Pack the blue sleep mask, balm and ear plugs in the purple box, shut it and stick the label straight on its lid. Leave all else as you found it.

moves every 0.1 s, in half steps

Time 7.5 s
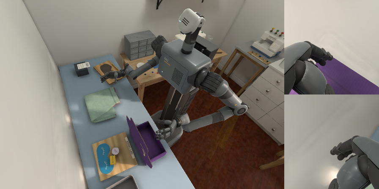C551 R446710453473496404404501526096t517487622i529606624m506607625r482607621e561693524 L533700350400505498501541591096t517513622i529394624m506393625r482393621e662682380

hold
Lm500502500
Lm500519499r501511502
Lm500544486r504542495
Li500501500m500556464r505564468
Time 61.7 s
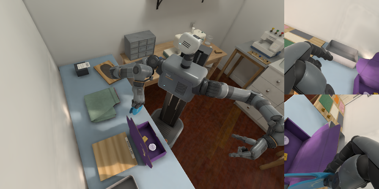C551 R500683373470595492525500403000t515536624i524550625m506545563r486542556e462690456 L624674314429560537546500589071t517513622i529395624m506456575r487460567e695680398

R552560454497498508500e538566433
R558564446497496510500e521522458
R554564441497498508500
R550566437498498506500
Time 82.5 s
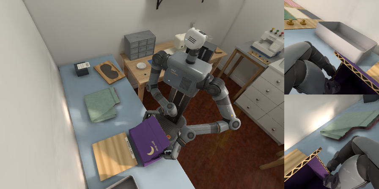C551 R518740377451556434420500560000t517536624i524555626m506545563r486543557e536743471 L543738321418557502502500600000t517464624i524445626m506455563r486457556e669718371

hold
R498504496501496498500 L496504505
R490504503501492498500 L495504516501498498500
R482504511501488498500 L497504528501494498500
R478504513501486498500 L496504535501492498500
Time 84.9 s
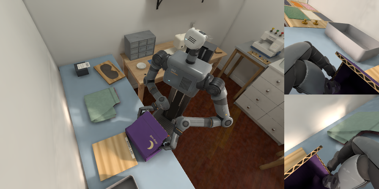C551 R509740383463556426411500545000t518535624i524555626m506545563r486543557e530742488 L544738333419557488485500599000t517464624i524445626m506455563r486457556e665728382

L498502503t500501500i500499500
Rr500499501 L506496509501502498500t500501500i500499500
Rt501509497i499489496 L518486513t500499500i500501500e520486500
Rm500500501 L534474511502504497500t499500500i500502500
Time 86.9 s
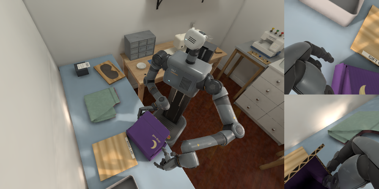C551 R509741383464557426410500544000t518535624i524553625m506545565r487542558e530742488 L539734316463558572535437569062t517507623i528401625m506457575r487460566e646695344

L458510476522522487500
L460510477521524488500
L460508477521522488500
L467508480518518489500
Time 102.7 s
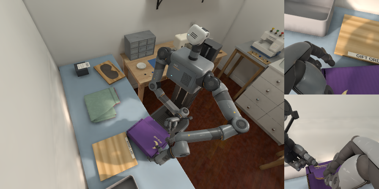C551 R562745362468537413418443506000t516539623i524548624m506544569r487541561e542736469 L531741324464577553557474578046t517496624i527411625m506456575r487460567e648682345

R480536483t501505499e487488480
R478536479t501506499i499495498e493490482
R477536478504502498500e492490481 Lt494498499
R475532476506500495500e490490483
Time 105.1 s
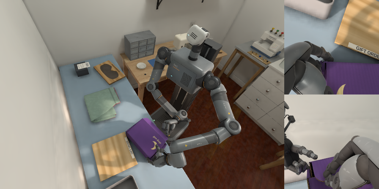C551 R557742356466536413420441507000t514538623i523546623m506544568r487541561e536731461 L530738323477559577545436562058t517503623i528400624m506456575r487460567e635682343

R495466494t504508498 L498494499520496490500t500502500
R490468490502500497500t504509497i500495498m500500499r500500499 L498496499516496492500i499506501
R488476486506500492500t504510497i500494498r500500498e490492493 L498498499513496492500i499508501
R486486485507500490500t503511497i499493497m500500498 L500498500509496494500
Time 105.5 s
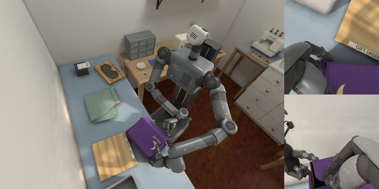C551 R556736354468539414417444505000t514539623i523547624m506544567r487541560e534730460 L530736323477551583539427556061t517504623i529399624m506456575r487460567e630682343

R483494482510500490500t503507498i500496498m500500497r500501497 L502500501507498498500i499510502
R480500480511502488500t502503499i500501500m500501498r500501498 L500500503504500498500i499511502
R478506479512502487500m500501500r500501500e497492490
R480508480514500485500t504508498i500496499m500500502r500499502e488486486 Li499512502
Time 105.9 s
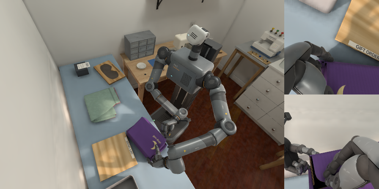C551 R552737350472550418413452501000t514538623i523546623m506545566r487542558e533729459 L530736323478549584538425554060t517504623i528401624m506456575r487460567e628683343

R480508480515500484500t504513496i499492497m500500501r500500501e488486486 Li499512502
R482506481518500483500i499492496m500500499r500500499
R485504486514500488500t504508498i500499499 Li499511502
Rm500499500r500499500
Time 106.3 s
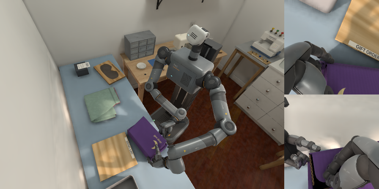C551 R549738347478560423408461496000t513539623i523545623m506545565r487542558e532727457 L530736323478549584538425554058t517504623i528404625m506456575r487460567e628683343

R496502499501500498500t505515496i499493497m500499500r500500501
Rm500500499r500500499 L502500501i499508501
Rm500501498r500501498 Li499507501
Rt504507498i500499499m500501497
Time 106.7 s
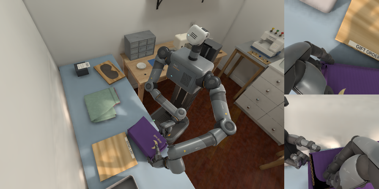C551 R549739347478560423408461496000t512541623i523544623m506545564r487542557e532727457 L530736323478549584538425554057t517504623i528405626m506456575r487460567e628683343

Rt504500500i501507502m500500502r500500502
Rt503500500m500499506r500499505 Li499506500
R498502499t503504499i500502501m500499506 L502500501497500500500i500502500
R498504499m500500503 L504502505488504506500t500499500
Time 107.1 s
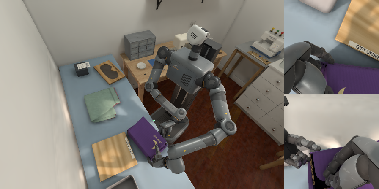C551 R549739347478560423408461496000t513539623i523547623m506544569r487541561e532727457 L530737323478550584538425555058t517504623i528405625m506456575r487460567e629683343

R497504500 L505506506480506510500t500498500
R497506500i500502500 L505506506477506510500t500494501i499506501m500500499r500500499
R497508500r500500499 L504508505478506509500t500490501i499510501m500500497r500500497
R498508499 L503508502480506510500t500487501i499514501
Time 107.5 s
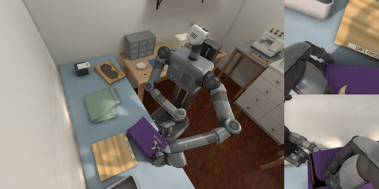C551 R549740347478560423408461496000t513540623i523546623m506544569r487541561e532727457 L531738323477562575547439564055t518502624i528406625m506456573r487459565e635682343

R498504499 L504510505479504512500t500486501m500500497r500500497
R499504502t503507498i500499500 L504512505479502512500t499486501i499513501m500500497r500500497
R500504503t503511496i499494498m500500499r500500499 L504516505480502510500t498486501m500500497r500500497
R504502505t504513496i500492497m500500497r500501498 L504518505480502510500i499512500m500500497r500500497
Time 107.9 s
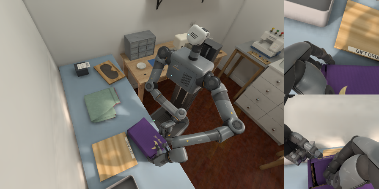C551 R550740348478560423408461496000t513542623i523546623m506544568r487541561e532727458 L531739324473570567553453571051t519500624i528410626m506456569r487459561e640681343

R504498511r500501497 L504518505482502511500t498486501m500500497r500500497
R508492516t505513496i499494497m500500497 L504516505482500511500
R512488524i499493497m500500497r500501498 L505514506483500510500t498489500i499510500m500500497r500499497
R509484534t505513496i499491496m500501498 L505512506486500509500t498490499i499509500m500500497
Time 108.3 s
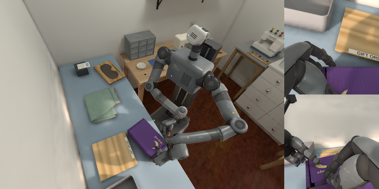C551 R552739352478560423408461496000t512543623i523546623m506544565r487543558e532729460 L531741324469574559555464575039t519492625i527416626m506456566r487459559e645681344

R503482542m500501498r500500499e484506521 L503510502487500510500
R494480548r500500499e475506526 L502512501488500509500t498495499i500504499m500499498r500499499
R486482549t505510497i499493497e473506532 L500510503490500507500t498497499
R480484547t505504498i500498499m500500499r500501499e474506535 L502510504491500506500t498499500i500500499m500500503r500500502
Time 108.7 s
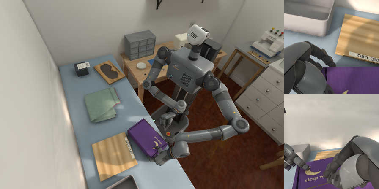C551 R551735362478560423408461496000t512543623i523547623m506545563r486543557e528730466 L531742324464577553557474578038t519491624i527418625m506455564r487458557e648682345

R478486539t504500500i500502501m500500502r500499501e477504530 L502512504492502504500t498503500i501495500m500502507r500501505
R487492520m500499504r500498504e486502515 L502512504t497505500i500494500m500500508r500503507
Rt503503499i500499500m500499505 Lt496506499i500494500m500500506r500502507
Rt503502499i500500499m500499504r500499503 Lt495506499m500500505r500500506
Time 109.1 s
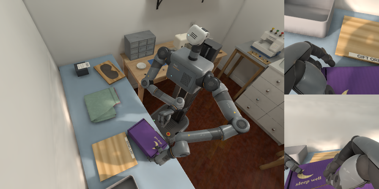C551 R548733367478560423408461496000t513541623i524548624m506544567r487541559e524731470 L531742324463577551558476578043t520493624i527413625m506456571r487460563e649682345

Rt502501499i500501500m500500503r500500503 Li500499500r500499503
R500500500t502503499i500500499m500500503 Lt494504500
Rt502503499i500501500 Lt493503500
Rt501494502i501512504m500500507
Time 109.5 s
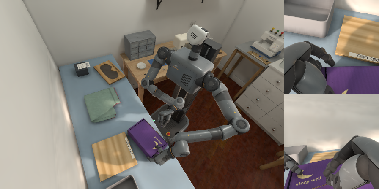C551 R548733367478560423408461496000t513541622i524549624m506544571r487541562e524731470 L531742324463577551558477578048t519498624i527411625m506457574r487460566e649682345

Rt498476503i503528505m500506528r500499501 Lt493501500
Rt500463503i504543502m500528548r500499503
Rt503458500i504543497m500551546r500499504 Lt493500499
Rt503464496i503531496m500558527 Lt493499499
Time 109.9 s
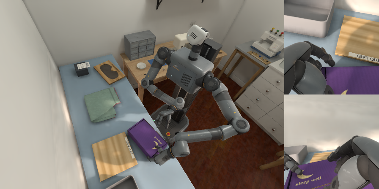C551 R548733367478560423408461496067t515502626i528594627m506578622r487540566e524731470 L531742324463577551558476578048t518498624i527411625m506457574r487460566e649682345

Lt492499499
Rt501489497i501509497m500519500
Lt492498500
Rt501499500i500503499
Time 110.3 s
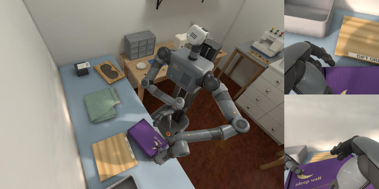C551 R548733367478560423408461496096t516487622i529607623m506606625r487540566e524731470 L531742324463577551558476578048t517498624i527411625m506457574r487460566e649682345

R493500502t501504501i499493501m500497499 L504508501t493497500
R472498511502502501500t500510502i499486502m500491500 L503498500t493497499
R448496523504502505500t500514502m500488500 L503484500496500502500
R425494534505502506500t500513501i499488500m500487500e450486547 L502466501
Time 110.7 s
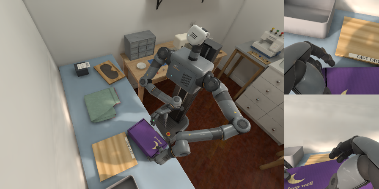C551 R540732371476561425409459496082t517496624i528594625m506597625r487540566e521730474 L531739324462578550558477578045t511495623i527411625m506457574r487460566e649681345

R422490537505502506500i499490500m500488500e454488555 L500460503t502500500
R455494524i499490500m500488500e503516550 L499474502t505501501
R487498508t500503498i499489500m500488500e550540540 Lt506501501
Rt500508500i499489500m500488500e570546533
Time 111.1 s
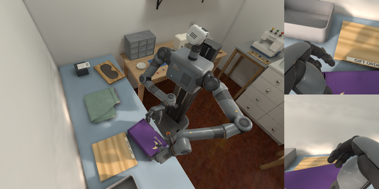C551 R532731375474562426410457496060t517504624i527580625m506582625r487540566e520733484 L531735324462578550558478578046t516496624i527411625m506457574r487460566e650678345

R501500498t500512500i499489500m500488500e577542530
Rt500512500i499494500m500489500e583536530
Rt500510500i499494500m500495500e585530526
R499500502t500510500m500496500e589524524
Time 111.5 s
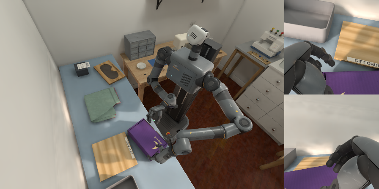C551 R532731375474562426410457495038t517516624i526572625m506571625r487540566e538741491 L531735324462578550558478578046t517496624i527411625m506457574r487460566e650678345

Rt500501500i500496500e592518521
R494500501499502502500t500500499i500499500e582510517 L502498501i500503500
R461498518501502506500t500504500e512502524 L503478512497500508500t500494500i499508500
R424494538502502507500t500506499i500498499m500498499e455496536 L504456525493500512500t500490500i499512500
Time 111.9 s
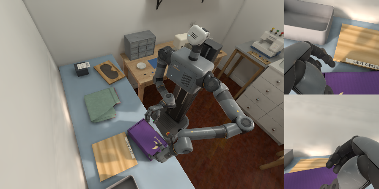C551 R526731378472562427411455496031t517521624i525569625m506569625r487540566e552744495 L532732326459577549559482579041t517494624i527416625m506457575r487460566e652677346

R405490546504502508500t500501500i500500499m500501500e446494545 L503456530490502513500t500490500i499512500
R404488548505502506500t500502500m500501500e455492544 L502466527492502511500t500491500i499512500
R406490545507504508500e459490544 L502482514t500492500i499512500
R408490543506504509500e462488544 L502496504500500503500t500493500i500505500
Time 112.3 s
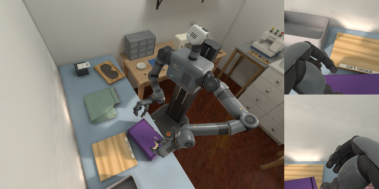C551 R505728388467563430413450496029t517524623i526569624m506569624r487540566e541742505 L532725330455577545560489579022t517482624i525431625m506457575r487460566e657674348

R405492544506504509500e462484544 Lt500492500i500505500
R404492548506504509500e462482544 Lt500497500i500501500
R407490548504504508500e465480544 Lt500498499i499507499m500500499r500500499
R407490548506502509500e466478542 Lt500499500i500502500m500500501r500500501
